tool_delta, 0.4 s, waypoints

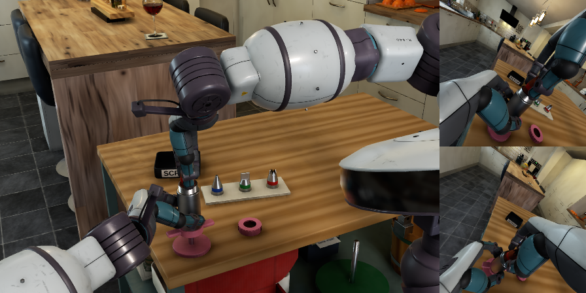R -75 473 854, 0 100 -1, -15 1 99, 22, tips 21 34 153, 30 79 155, 5 72 155. L -82 563 852, 70 47 54, 61 -1 -79, 39, tips 21 -26 153, 30 -85 155, 6 -85 154. Camera 647, -1 44 90, 100 3 0

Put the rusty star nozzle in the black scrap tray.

R500500500500500500483t501508498i500495498m501499498 L500500500500500500485t502468491i500520494m500511496
